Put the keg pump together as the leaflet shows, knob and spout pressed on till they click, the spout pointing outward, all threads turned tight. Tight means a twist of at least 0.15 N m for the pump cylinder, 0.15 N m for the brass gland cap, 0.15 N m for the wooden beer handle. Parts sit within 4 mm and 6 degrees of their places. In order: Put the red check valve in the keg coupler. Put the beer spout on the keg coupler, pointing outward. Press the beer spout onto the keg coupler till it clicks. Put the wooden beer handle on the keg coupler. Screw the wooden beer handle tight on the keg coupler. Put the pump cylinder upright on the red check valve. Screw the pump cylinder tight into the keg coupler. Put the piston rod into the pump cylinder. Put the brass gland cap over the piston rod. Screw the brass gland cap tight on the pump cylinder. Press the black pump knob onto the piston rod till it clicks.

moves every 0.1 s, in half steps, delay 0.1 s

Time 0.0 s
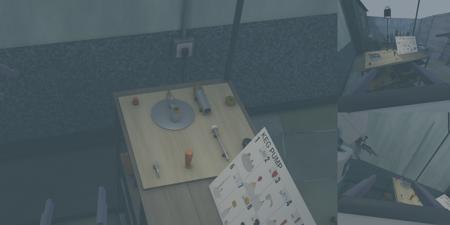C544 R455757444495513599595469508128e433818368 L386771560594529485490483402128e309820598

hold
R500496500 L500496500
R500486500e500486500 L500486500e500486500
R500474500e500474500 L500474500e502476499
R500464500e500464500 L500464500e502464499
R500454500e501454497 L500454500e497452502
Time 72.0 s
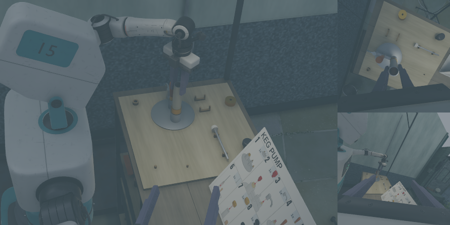C544 R521718422526513596593469479128e477780358 L524795589500600500572500431033e455747611

L503502501500618500500
L503502501500616500500
L503502501500616500500
L503502501500618500500
L502502499500618500500e500498500
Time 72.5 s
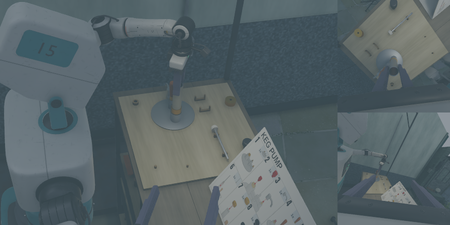C544 R521718422526513596593469479128e477780358 L524795589500600500460500408033e456748611

L502502499500618500500
L502502499500618500500
L502502499500616500500
L502502499500616500500
L502502499500618500500
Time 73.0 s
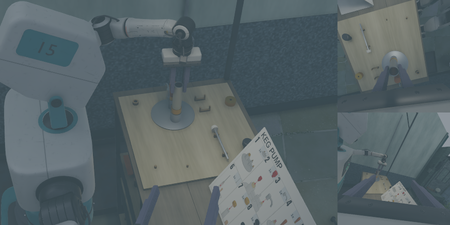C544 R521718422526513596593469479128e477780358 L524795589500600500400500495033e456749611

L502502499500618500500
L500502500500618500500
L500502500500618500500e500498500
L500502500500616500500
L500502500500612500500
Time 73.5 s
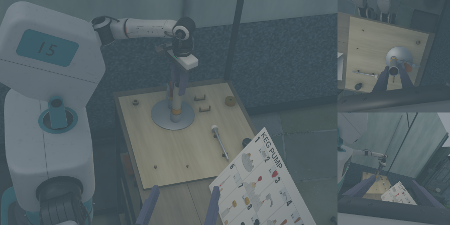C544 R521718422526513596593469479128e477780358 L524795589500600500452500588033e456749611

L500502500500592500500
L500502500500564500510
L500502500500534500500
hold
hold
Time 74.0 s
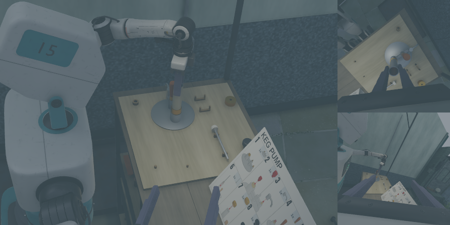C544 R521718422526513596593469479128e477780358 L524795589500600500523500597033e456749611

hold
hold
hold
hold
hold
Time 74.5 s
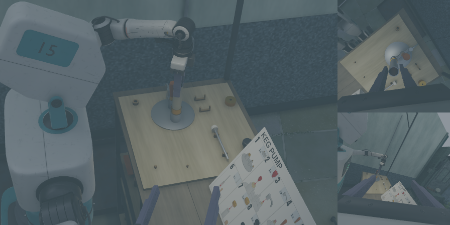C544 R521718422526513596593469479128e477780358 L524795589500600500523500597043e456749611

hold
L500500500500450500500
L500500500500402500500e502494499
L500500500500386500500
L500498500500384500500
L500498500500382500500
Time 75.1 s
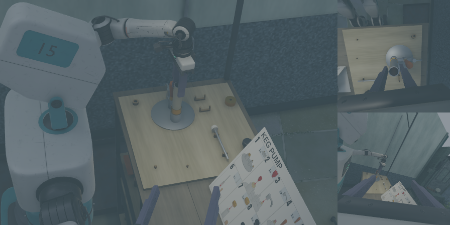C544 R521718422526513596593469479128e477780358 L524795589500600500466500594043e456749611

L500500500500382500500
L500500500499382498500
L500500500499384498500e498494501
L500500500500384500500
L500500500500382500500
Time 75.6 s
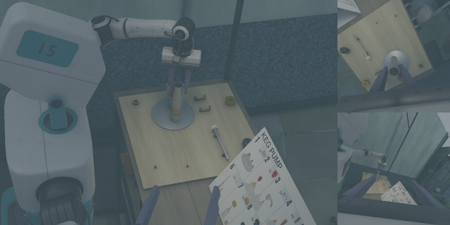C544 R521718422526513596593469479128e477780358 L524795589500600500400500500043e456749611

L500502500500382500500
L500500500500384500500
L500500500499384498500
L500500500499382498500e498496501
L500500500500382500500
